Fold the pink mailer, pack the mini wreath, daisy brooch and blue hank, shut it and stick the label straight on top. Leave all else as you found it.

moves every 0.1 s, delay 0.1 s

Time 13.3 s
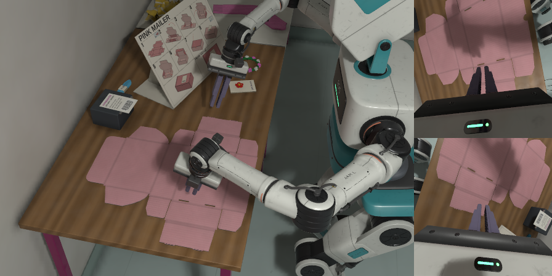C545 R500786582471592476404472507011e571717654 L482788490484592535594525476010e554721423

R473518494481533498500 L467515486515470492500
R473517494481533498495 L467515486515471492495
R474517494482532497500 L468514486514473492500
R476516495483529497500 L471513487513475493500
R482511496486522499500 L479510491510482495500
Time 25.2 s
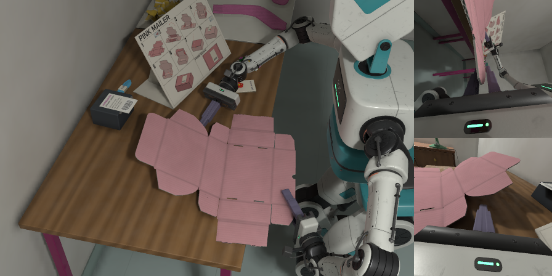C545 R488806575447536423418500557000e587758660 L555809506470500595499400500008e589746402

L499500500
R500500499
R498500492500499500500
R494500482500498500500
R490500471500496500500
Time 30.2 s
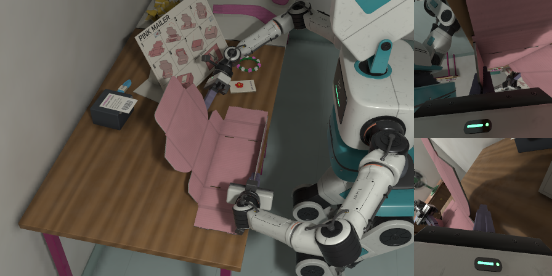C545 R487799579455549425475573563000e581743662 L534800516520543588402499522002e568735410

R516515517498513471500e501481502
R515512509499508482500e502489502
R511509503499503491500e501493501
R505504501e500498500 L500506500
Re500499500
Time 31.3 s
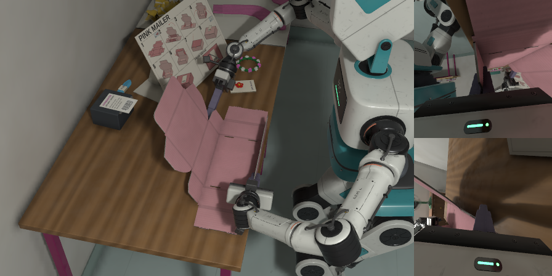C545 R495805585464561430513578561000e581733663 L534800516519543588402499522002e567735410

hold
hold
R517498498
R534494495
R539492493
R534489491500500500500
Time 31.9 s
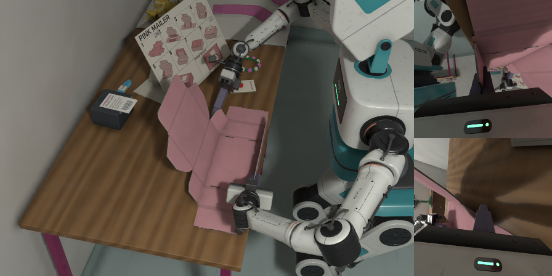C545 R502804584464562430513578561000e586731666 L534800516520543588403499522002e567735411

R527489482
R520491473
R514494466e488489495
R509498464e479491490
R503502464e472490486
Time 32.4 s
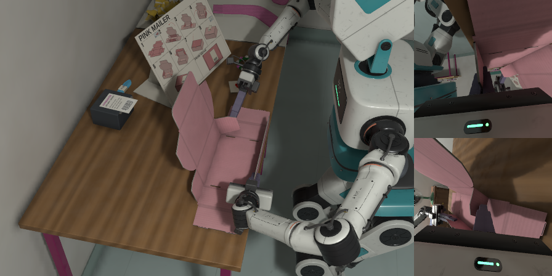C545 R516799573463562430513578562000e590725667 L534800516520543588403499523002e567735411

R497505467e468490482
R489508476e472500483
R481509485e479512487
R480509492e486515492
R482509496
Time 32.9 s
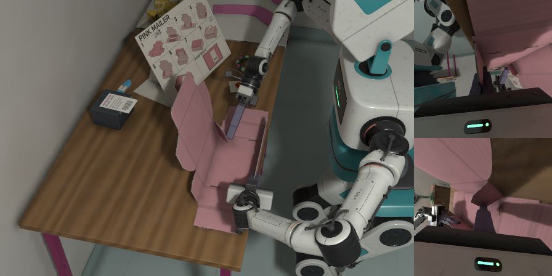C545 R513801558464562430513578562000e575724659 L534800516520543588402499522002e568735410

R486507499
R493505500
R508502500500499499500
R524500500499497498500
R540500505498496496500
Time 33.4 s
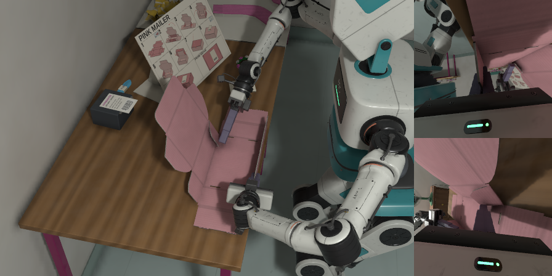C545 R509804556465562430513578562000e573728657 L534800516520543588402499522002e567735410

R549500512498495495500
R543500528499495497500
R533500544499497498500
R529500551499497498500
R529501549499497498500
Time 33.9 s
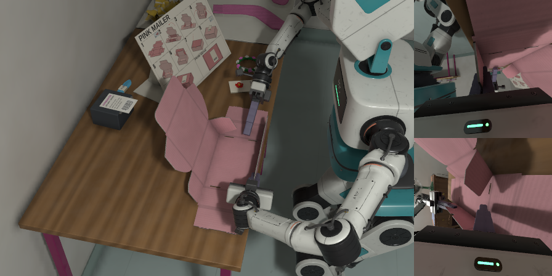C545 R531804569473562426514579560000e596733669 L534800516520543588402499522002e567735410

R534502534499497497500
R540502516500496497500
R539502498500496497500
R534503483499496497500
R521503472
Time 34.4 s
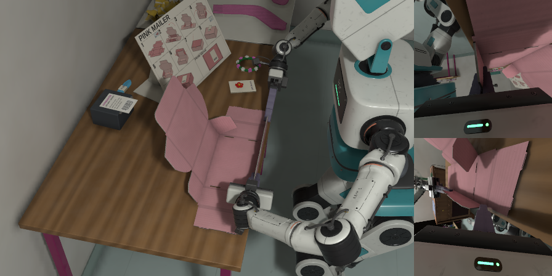C545 R551804583480562424513579560000e621733673 L534800516519543588402499522002e567735411

R506502470
R484501487
R466500507
R463499510
R468499502e473498497
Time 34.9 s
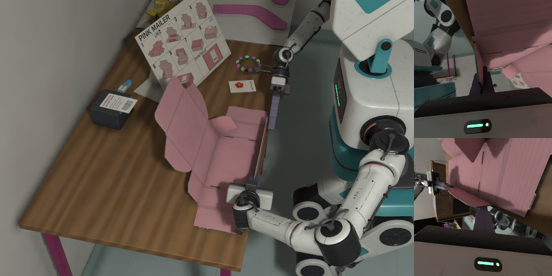C545 R549805575483561423513579560000e612734673 L534800516519543588402499522002e567735410

R471499491e469499494
R472499483
R472500477
R472500474
R482500473
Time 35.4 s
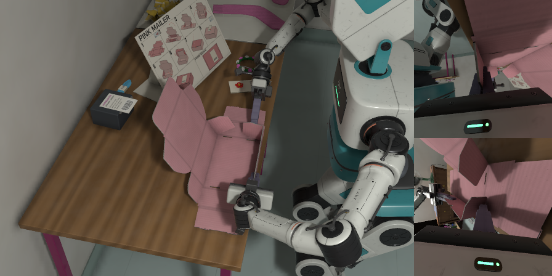C545 R533805569483561423513579560000e594735669 L533800516518543589402499520002e568735410

R494500473
R505501475
R512501478
R514501482
R513501485
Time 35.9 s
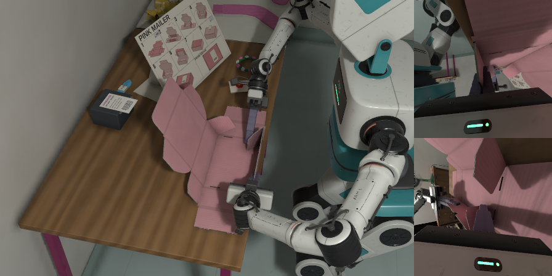C545 R531805555483561423513579560000e582733663 L533800516519543588402499521002e568735410

R510501488
R504500493
R492499504
R483498517
R485494535501498505500
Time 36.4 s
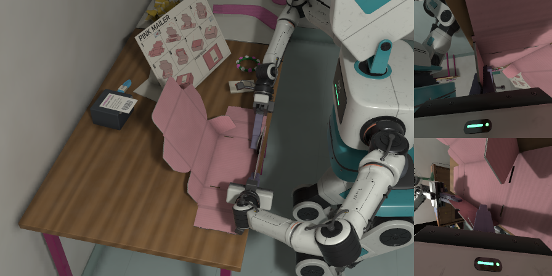C545 R534805550483561423513579560000e579731662 L533800516519543588402499522002e568735410

R494491550502496510500
R504490557503494514500
R512490555504492518500
R521489544506489526500
R526489533507486533500
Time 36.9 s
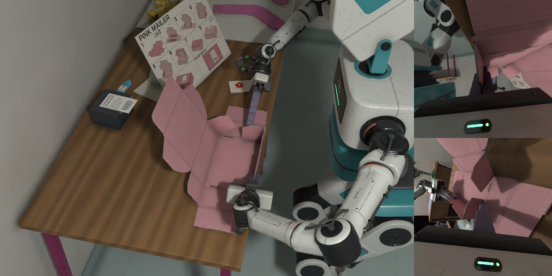C545 R533800577476560424491577564000e605734672 L533800516519543588402499522002e568735410

R526490525508485535500 L501503500
R526492521508486534500 L501500500
R527497518507486533500 L501495500
R529502517507486532500 L500489500
R526507514507487530500 L500487500
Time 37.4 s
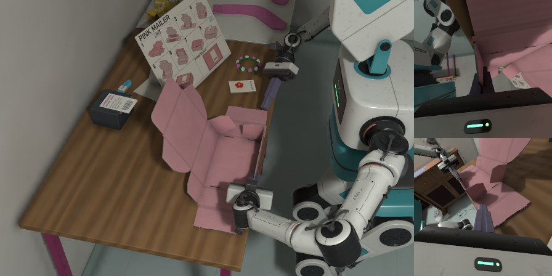C545 R548795591459550424435543563000e638731671 L533799516519543588402499522002e568735410

R521516510506487528500e529521488 L501486500
R513522507505489523500e512519495 L501487500
R503522502503494514500e489509503 L500489500
R497519499502497506500e481502507 L500493500
R497510500
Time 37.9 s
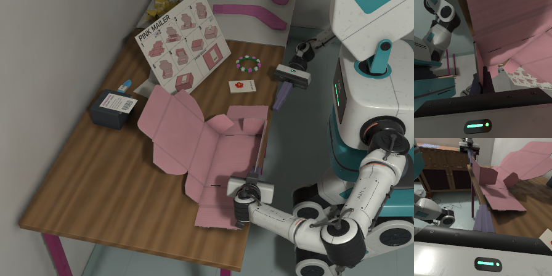C545 R557803596454537419414502550000e648737667 L533792516519543588402499522002e570732409

hold
hold
hold
hold
hold
R501500500
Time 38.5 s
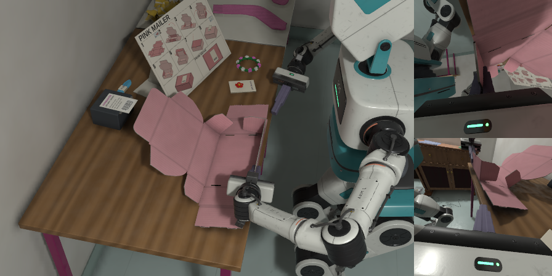C545 R556806596454537419413500549000e646737668 L533791516519543588402499522002e570732409

hold
hold
hold
R495500492e490497504
R490500483e478496507
R485500474e467494510
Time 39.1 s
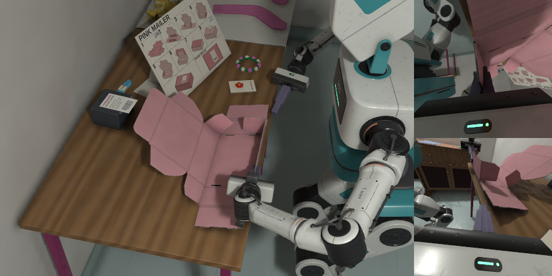C545 R555806595454537419413500549000e644737669 L534791516519543588402499522002e570732409

R481499468500500500510e456495510 L500501500
R479498469499498498507 L500504500
R477493474497496496516 L500507500
R472488482494495494500e455498500 L502511500
R468485488491495491526e458501497 L505514501e495506504
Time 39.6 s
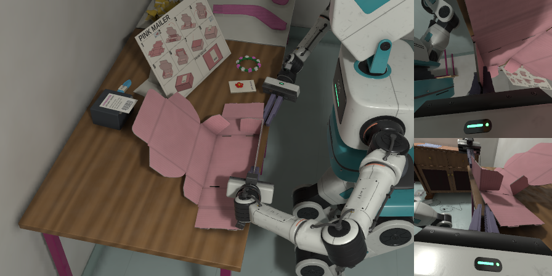C545 R545804580458537417411504546010e620734673 L532793515516543589402499519002e570732408

R462485492489497488500e460505494 L507515502e489505508
R457486494489501486536 L511517502
R456489496490502486500 L509516502
R454491500492502487524 L510513501
R453492503493501488500
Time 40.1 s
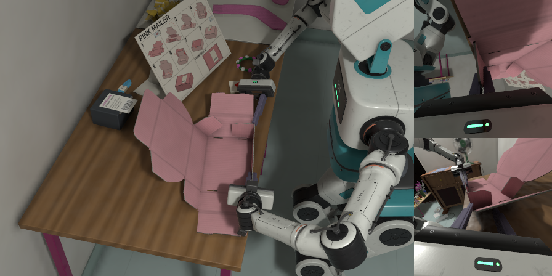C545 R526798575471529409414533538059e597735670 L531800516511541590401498513005e570736409

R456493503493500488525
R459493503494498490500e462499480
R465494500496494491500
R475496496496491490500 L505507500
R485496490496489490500
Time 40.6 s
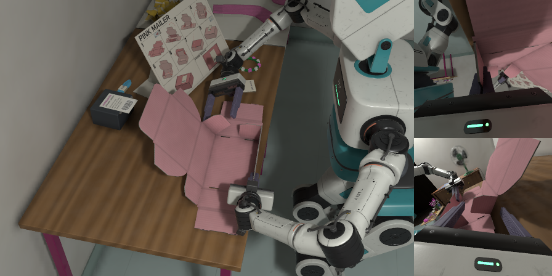C545 R503794575481524405422555530106e575736659 L533800516516542589402498519002e569735410

R496496488498491495500
R505497489499494500495
R511497492499497503500
R514497494500499505491
R515496497500500506500
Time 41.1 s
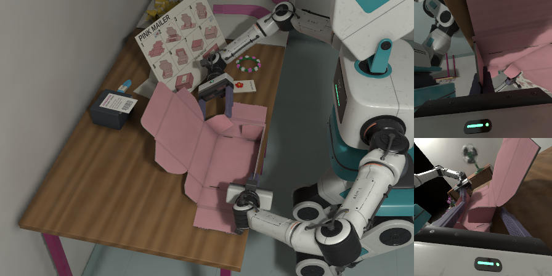C545 R503792569497521402422561515106e566738651 L533800516519543588402499521002e568735410

R516496497500500506496
R516497496500500505500
R516497495500501505500
R512500493502503507500e514495511
R508502490503505508500e512495509
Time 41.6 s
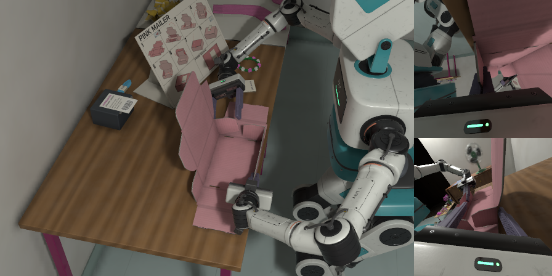C545 R511790568493521402416552517094e574736658 L533800516520543588403499522002e567735411

R504505490503506508500
R501508491503507508500
R500510492502506507500
R499511494502505506500
R499508496503504504500
